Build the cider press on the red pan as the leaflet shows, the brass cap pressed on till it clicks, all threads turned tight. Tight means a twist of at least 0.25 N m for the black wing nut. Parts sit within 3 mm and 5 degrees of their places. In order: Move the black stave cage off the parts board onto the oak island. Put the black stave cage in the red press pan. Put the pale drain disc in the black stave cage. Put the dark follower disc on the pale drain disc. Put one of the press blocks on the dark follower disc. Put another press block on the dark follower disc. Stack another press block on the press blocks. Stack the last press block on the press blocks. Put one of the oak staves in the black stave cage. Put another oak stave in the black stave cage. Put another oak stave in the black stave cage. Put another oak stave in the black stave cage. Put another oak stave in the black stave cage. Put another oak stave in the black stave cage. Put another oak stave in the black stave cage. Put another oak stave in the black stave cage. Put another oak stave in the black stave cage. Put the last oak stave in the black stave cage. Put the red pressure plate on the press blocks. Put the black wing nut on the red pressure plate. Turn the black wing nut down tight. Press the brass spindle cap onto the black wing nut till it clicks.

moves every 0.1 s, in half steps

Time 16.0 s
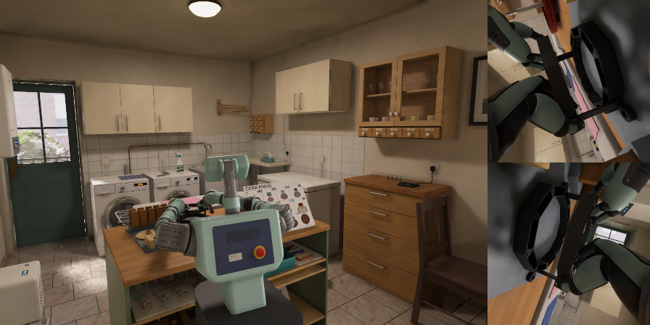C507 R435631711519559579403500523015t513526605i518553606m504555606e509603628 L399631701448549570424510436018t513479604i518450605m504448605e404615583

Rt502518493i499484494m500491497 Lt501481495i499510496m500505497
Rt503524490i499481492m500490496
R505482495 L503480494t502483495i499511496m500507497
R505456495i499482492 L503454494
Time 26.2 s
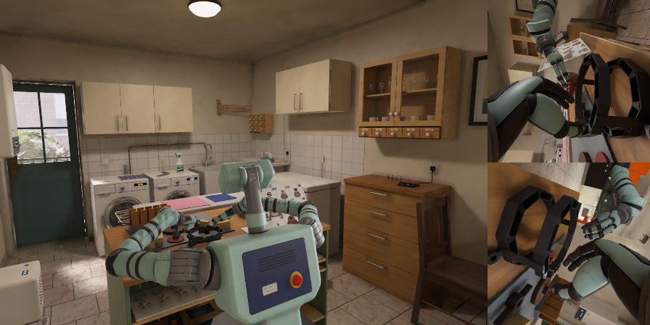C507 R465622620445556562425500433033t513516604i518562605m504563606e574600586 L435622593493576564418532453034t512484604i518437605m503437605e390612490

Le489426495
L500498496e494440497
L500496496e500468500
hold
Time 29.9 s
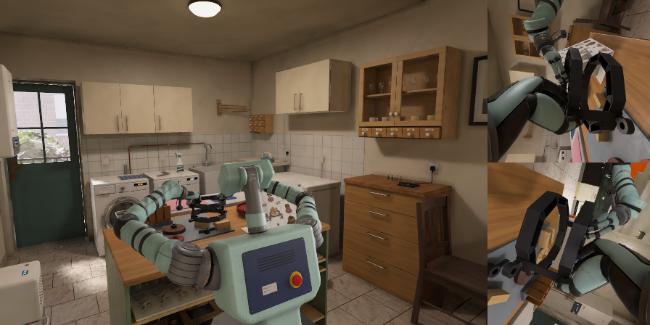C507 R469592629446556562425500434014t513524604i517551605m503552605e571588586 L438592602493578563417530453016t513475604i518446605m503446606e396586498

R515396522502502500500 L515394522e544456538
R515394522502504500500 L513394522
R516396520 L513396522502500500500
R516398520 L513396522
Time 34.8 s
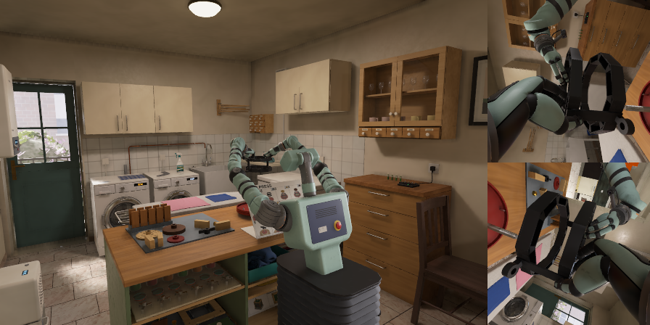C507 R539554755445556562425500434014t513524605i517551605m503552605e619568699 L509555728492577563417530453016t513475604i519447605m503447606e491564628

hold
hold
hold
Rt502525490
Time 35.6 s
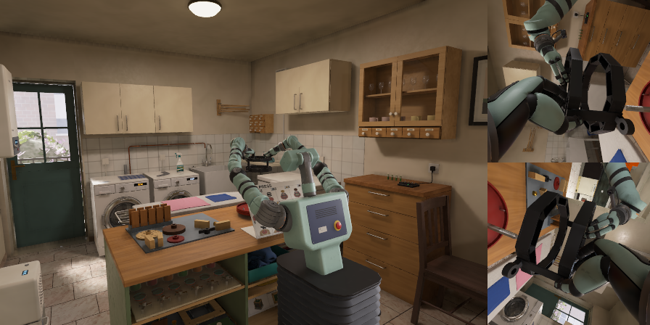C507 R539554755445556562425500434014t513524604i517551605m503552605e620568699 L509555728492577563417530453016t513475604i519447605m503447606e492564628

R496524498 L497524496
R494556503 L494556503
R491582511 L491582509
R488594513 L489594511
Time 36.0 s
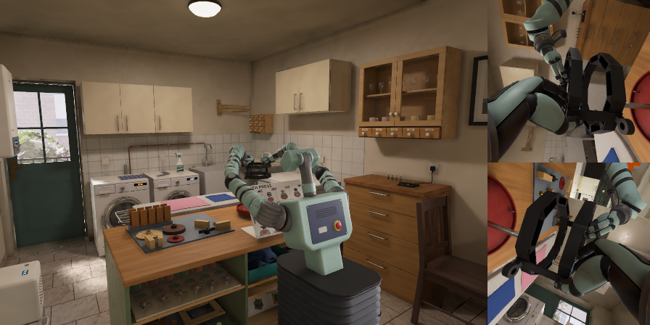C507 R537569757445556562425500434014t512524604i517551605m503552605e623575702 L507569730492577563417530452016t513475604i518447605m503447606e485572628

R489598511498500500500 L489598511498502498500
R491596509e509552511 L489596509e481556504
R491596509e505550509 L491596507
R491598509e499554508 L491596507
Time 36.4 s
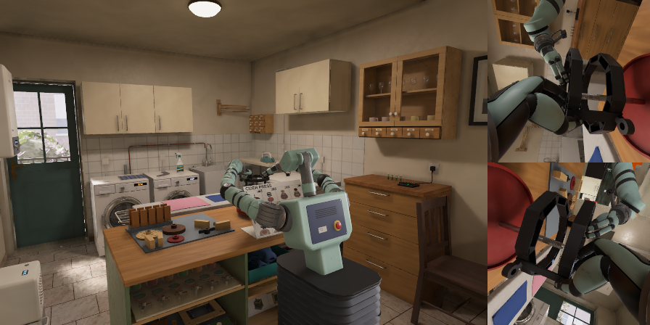C507 R535592760445557562425500434014t512524604i517551605m503552605e627587705 L504592733493578562417530453016t513475604i518447605m503447606e479584627

R489598511 L489596509
R491592509 L489592509
R496574503 L494574503
R498554498 L499552496500500500500
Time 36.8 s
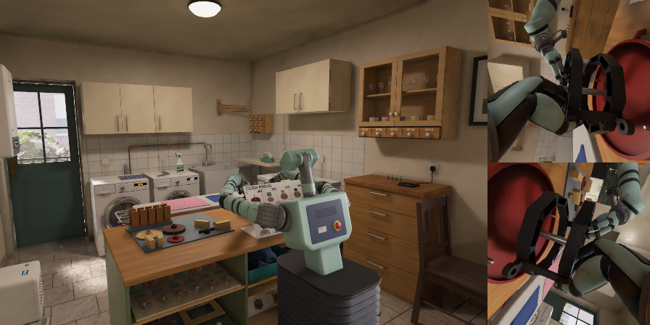C507 R533612763445557561425499434014t512524604i517551605m503552605e628599706 L502612736493578562417530453016t513475604i518447605m503447606e477597628

R501526494 L501524492
hold
hold
hold
hold
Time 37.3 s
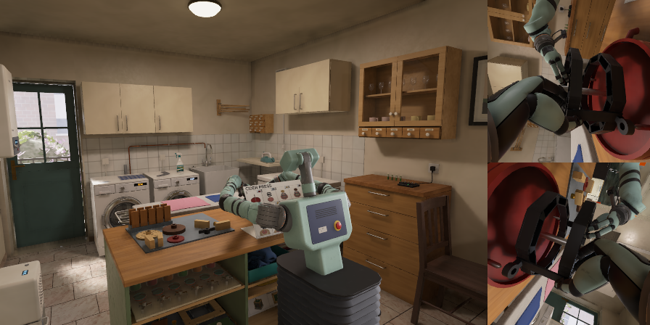C507 R533614762445557561425500434014t512524604i517551605m503552605e628601706 L502614736493578562417530452016t513475604i518447605m503447606e477599628

hold
R502492498 L502492496
R502492498
hold
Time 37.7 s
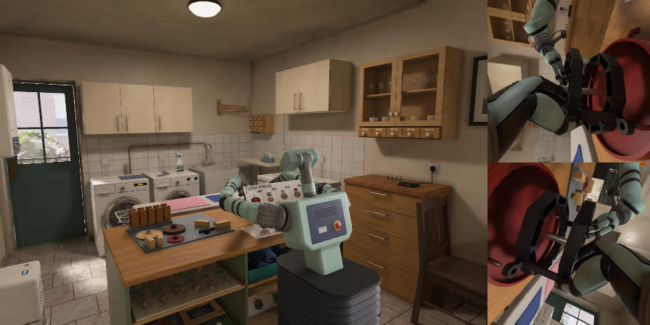C507 R533614763445557561425500434014t512524604i517551605m503552605e628601706 L502614736493578562417530452016t513475604i518447605m503447606e477599628

R500494496
hold
hold
R500496496 L499496494
R500502496 L499500494
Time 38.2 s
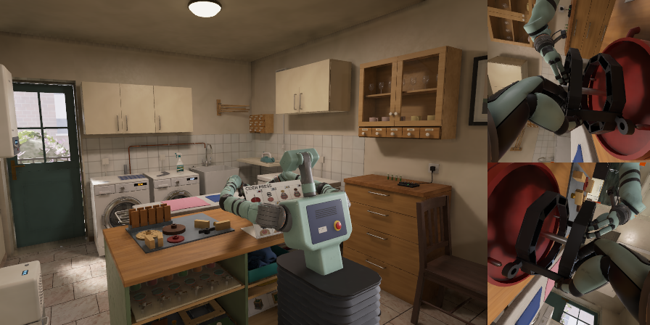C507 R533614763445557561425500434014t512524604i517551605m503552605e627601706 L502614736493578562417530452016t513475604i518447605m503447606e477599628

R501506494 L501504494
R503506494500502500500 L501506494
R503506494 L501506494
R500506496 L501506494
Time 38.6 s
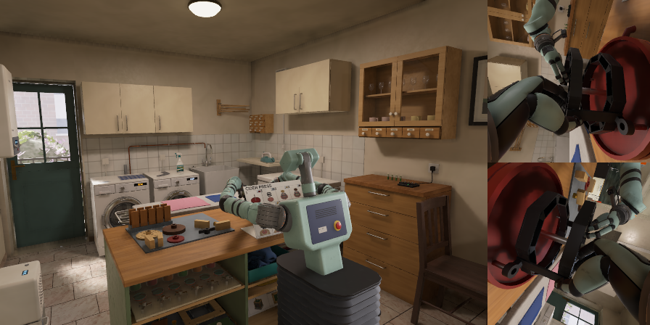C507 R533617763446557562425499434014t512524604i517551605m503552605e628602706 L502617736493578562417530452016t513475604i518447605m503447606e477600628

R500506496 L501504494
R500506496 L501504494
R500504496 L501504494
R501504494 L501504494
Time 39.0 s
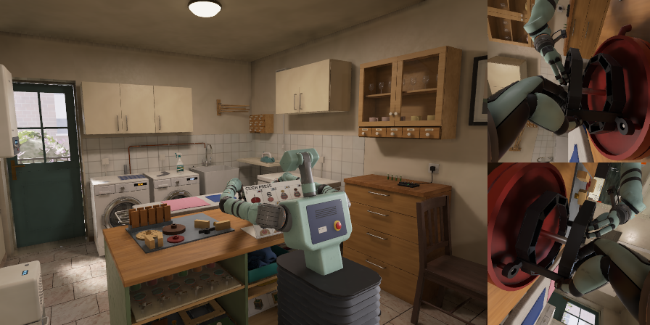C507 R533619763446557562425499434014t512524604i517551605m503552605e628604706 L502619737493578562417530452016t513475604i518447605m503447606e477602628

R501506494 L501504492
R500506496 L501506492
R500506496 L501506494
R500506496 L500504496
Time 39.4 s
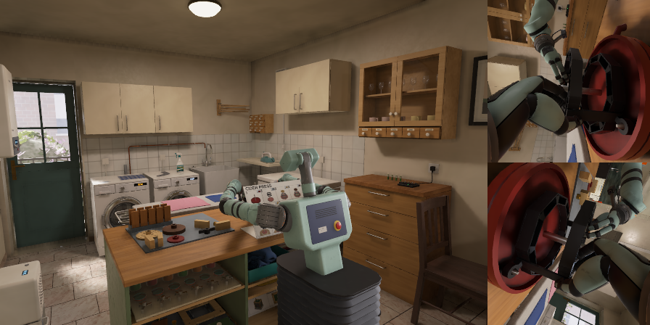C507 R533622763446557562425499434014t512524604i517551605m503552605e628605706 L502622736493578562417530452016t513475604i518447605m503447606e477604628

R500506496498500500500 L501504494500502500500
R500504496e488500500 L501502494
R501500494 L501500494500500500500
hold
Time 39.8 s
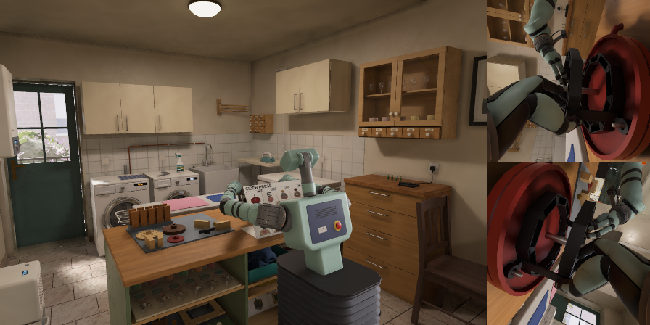C507 R533623763446558561425499434014t512524604i517551605m503552605e628605706 L502623736493578562417529453016t512475604i518447605m503447606e477604628

hold
R500498498
hold
R500496496 L500496496
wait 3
Rt502522491i500485494m501492497 Lt503480493i499514495
Rt501511497i500493498m501496499 Lt501491497i499506498m500505498
Rt500499500i499500500m499500500 Lt500501500i500499500m500499500
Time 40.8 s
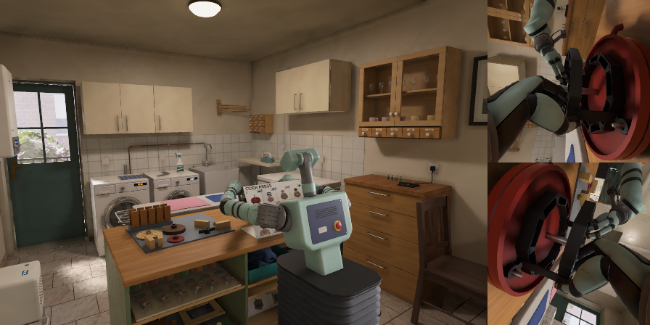C507 R533623763446558561425499434015t512524604i517551606m503552606e628605706 L502623736493578562417529453017t513476604i518446605m503446606e478604628

Ri499501500m500501500
Rt500499500i500502500m500502500 Lt500501500i500498500m500498500
Rt500499500i500502500m500502500 L500498496t500502500i500498500m500498500
Rt500497500i500504500m500504500 Lt500503500i500496500m500496500
Rt501492500i500509500m500509500 L500496496t500508500i500493500m500493499
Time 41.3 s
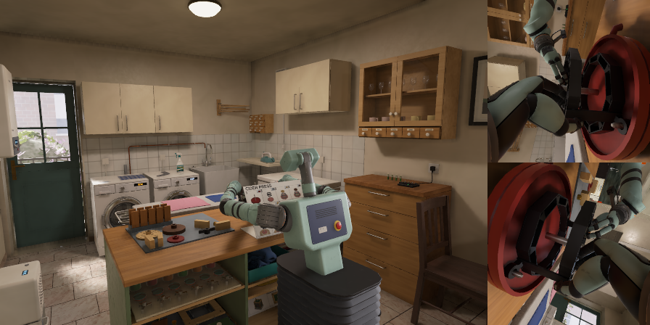C507 R533623763446558561425499434021t512521605i517555606m503555606e628605706 L502623736493578562417530453023t512479604i518443605m503443606e477605628

Rt501494500 Lt500506500i500495500
Ri501505500
Rt500499500 Lt500501500
hold
hold
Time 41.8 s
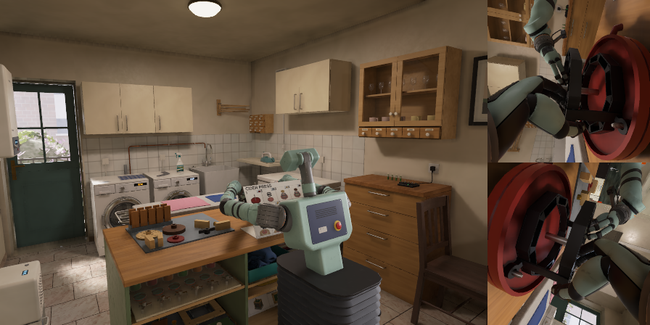C507 R533623763446558561425499434034t512515605i518562606m503563606e628605706 L502623736493578562417530453034t512484604i518438605m503437605e477605628

R500482498t500501500 L500482496
R500462498 L500460496
R500444496 L500450496
R501434494 L500454496
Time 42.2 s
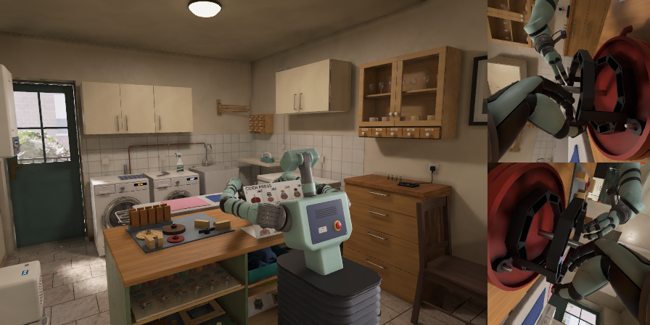C507 R533616763446558561425499434034t513516605i518562606m503563606e628602706 L502617736493578562417530453034t512484604i518438605m503437605e478601628

R500438496 L500468496
R500450498
R500468498
R500486496 L500496496
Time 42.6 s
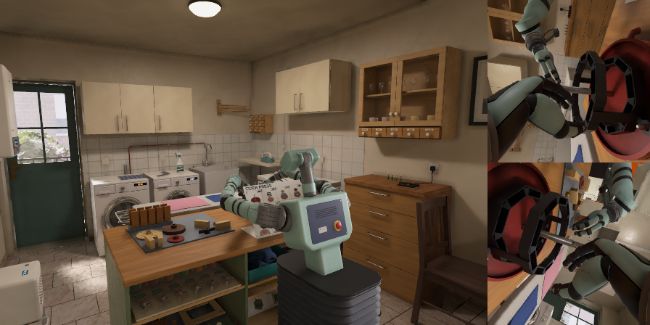C507 R533606763446558561425499434034t513516605i518562606m503563606e626597706 L502613736493578562417530453034t512484604i518438605m503437605e478599629

hold
R500496496
hold
R501486494502500500500e486502498 L501486494e511502505
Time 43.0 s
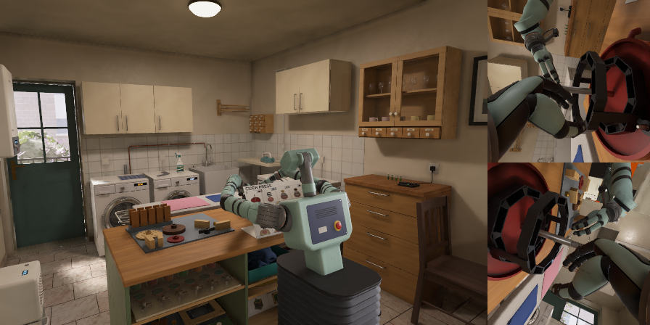C507 R533606763446558561425499434034t513516605i518562606m503563606e626597706 L502613736493578562417530453034t512484604i518438605m503437605e478599629

R501466494e477502491 L503468494e525500507
R503450492502500500500e466494486 L503452492502500500500e537490509
R503444492e460482481 L501444492e545476508
R501448494e458472479 L501448494e547466508
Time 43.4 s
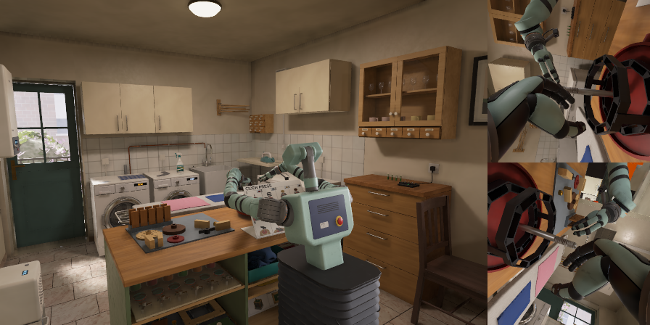C507 R533594762445557562425499434034t513516605i518562606m503563606e621595703 L503602736493578562417530453034t512484604i518438605m503437605e484596629

R500460498e462470479 L500460496e545464508
R498468500e464468479 L498466498e543462507
R496474500e465466477 L498474500e545460508
R498484500e467470478 L500484500e545462508
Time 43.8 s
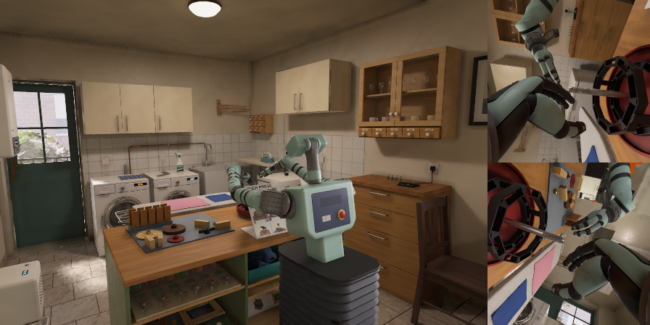C507 R533588763445557561425499434034t513516605i518562606m503563606e615588699 L502595736493578562417530453034t512484604i518438605m503437605e493588630

R500496498e475488487 L500498496498498500500e530480506
R500502496498502500500 Le513496506
hold
hold
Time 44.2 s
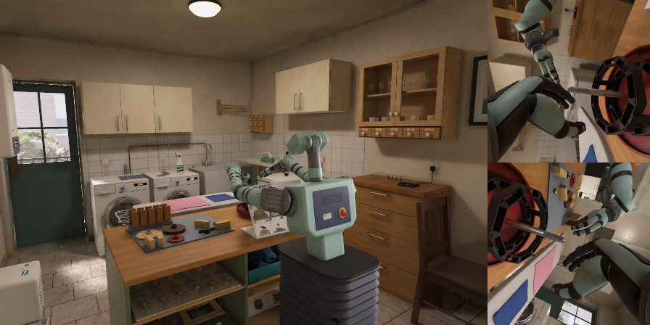C507 R533589763446558561425499434034t513516605i518562606m503563606e612587697 L502597737493579561417530452034t512484604i518438605m503437605e496586631

hold
hold
Re506484503
Re515472506
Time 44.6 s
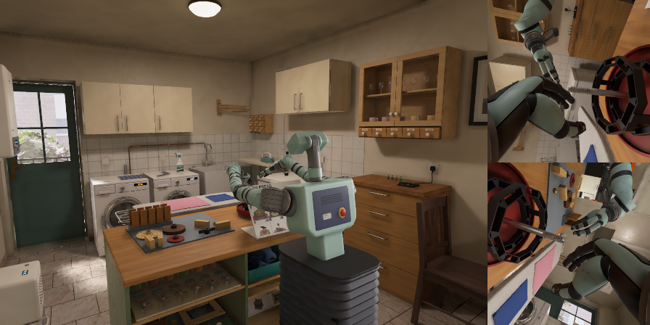C507 R533589763446558561424499435034t513516605i518562606m503563606e614586698 L502596736493579561417530452034t512484604i518438605m503437605e496586631

R500496496e515470506
Re510470503
Re508470501
Re506468501
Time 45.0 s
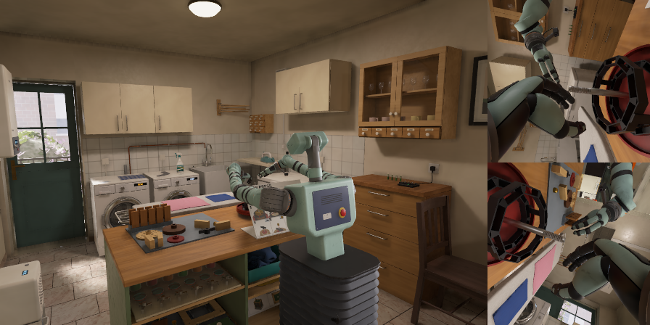C507 R533589763446558561424499435034t513516605i518562606m503563606e618579699 L502596737493579561417530452034t512484604i518438605m503437605e496586631

Re502470500
hold
hold
hold
hold
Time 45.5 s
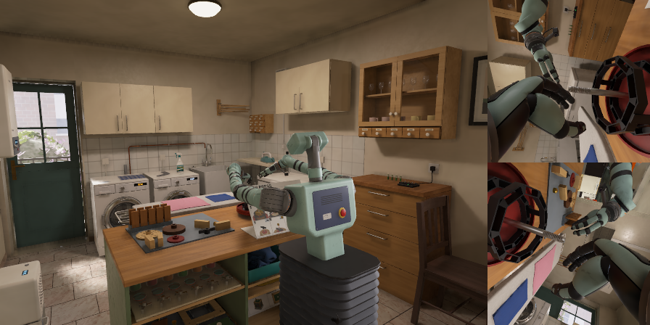C507 R533589763446558561424499435034t513516605i518562606m503563606e620575699 L502596737493579561417530452034t512484604i518438605m503437605e496586631

hold
B500504500
B500512500
B500521500
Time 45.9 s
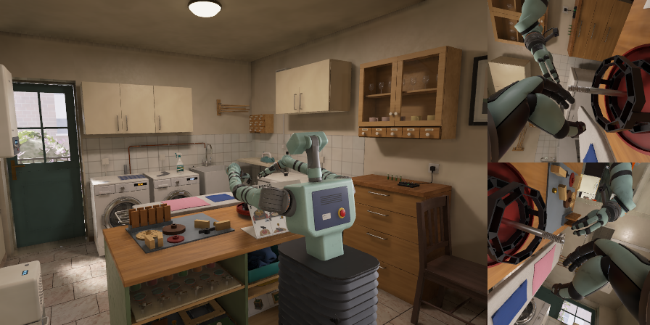C507 R531589762446558561424498435034t513516605i518562606m503563606e618575698 L500596735492579561417529452034t512484604i518438605m503437605e494586630

B500529500
B499537501
B499544501
B499550500
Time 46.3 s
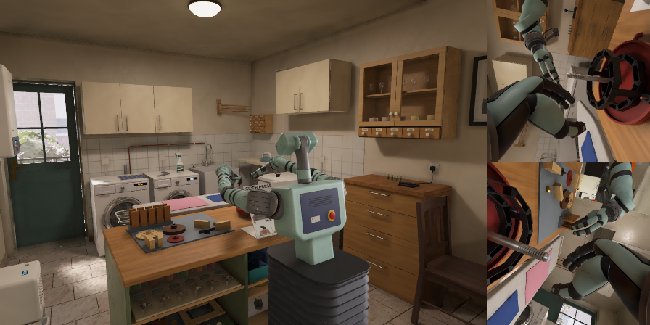C507 R515589752446558561425499434034t513516605i518562606m503563606e604575689 L484596725493579561417530452034t512484604i518438605m503437605e480587621

B499556500
B500561501
L499496494 B500564501
B499566501
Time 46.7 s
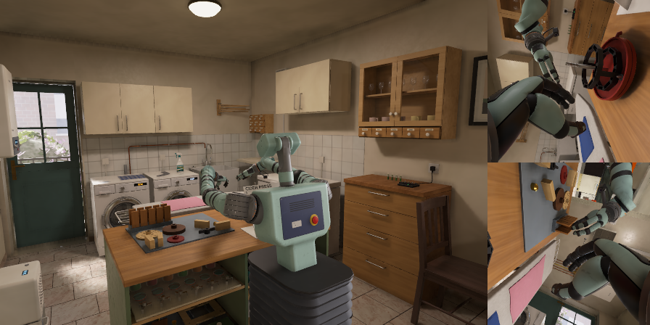C507 R491589737446558561425499434034t513516605i518562606m503563606e582575675 L460596711493579561417530452034t512484604i518438605m503437605e458586607

B499568501
B499569500
B499569500
B499566501
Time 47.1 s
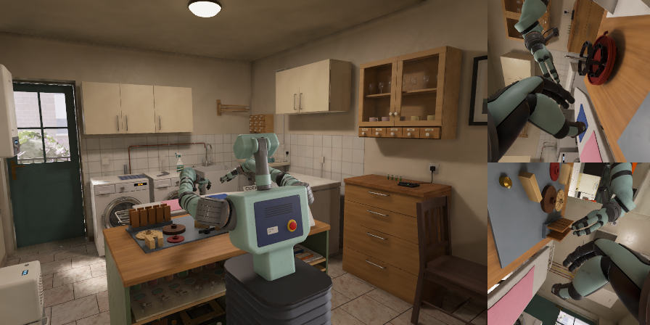C507 R465589721446558561425499434034t513516605i518562606m503563606e556575659 L435596694493579561417530452034t512484604i518438605m503437605e432586591

R500498496 B499563501
B499559500
B499555500
B500549501
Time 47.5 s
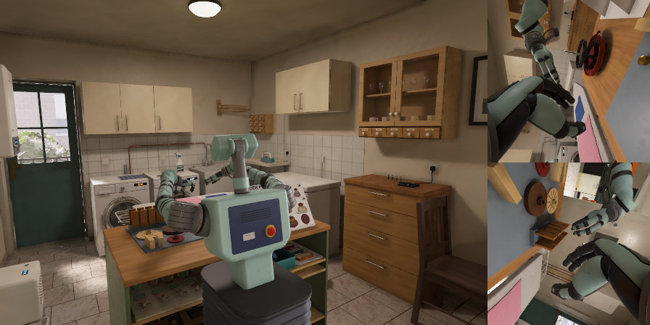C507 R443589707446558561425499434034t513516605i518562606m503563606e533575645 L412596680493579561418530452034t512484604i518438605m503437605e410586576

B500542501
B499535500
B499527500
B500519500
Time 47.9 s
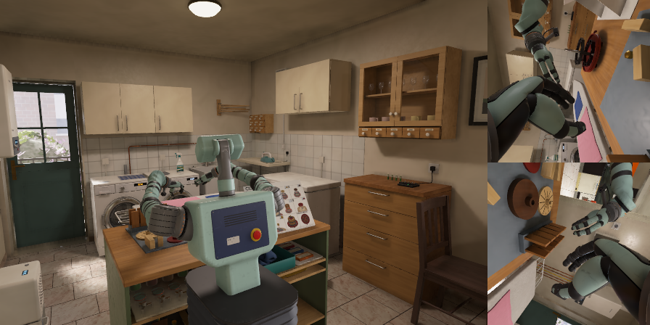C507 R430589699446558561425499434034t513516605i518562606m503563606e520575636 L400596672493579561418530452034t512484604i518438605m503437605e396586567

B500510500
hold
hold
hold
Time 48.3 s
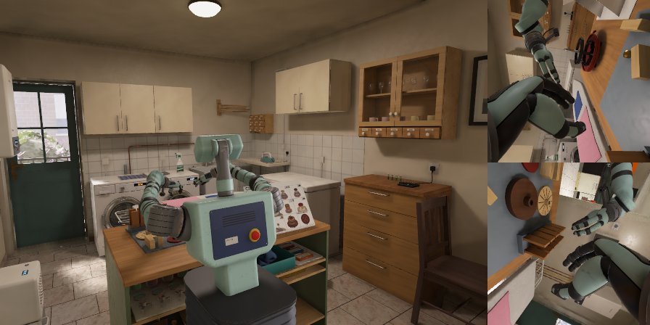C507 R430589699445558561425499434034t513516605i518562606m503563606e517575635 L399596672492579561418530452034t512484604i518438605m503437605e394586566

hold
hold
R492502487492506499500t500498500i500502500m501501500 L492502487497492494500t500502500i499497500m500498500
R486510480484514500500t500495500i500505500m501505500 L486510482494484487500t500504500i499496500m500496500
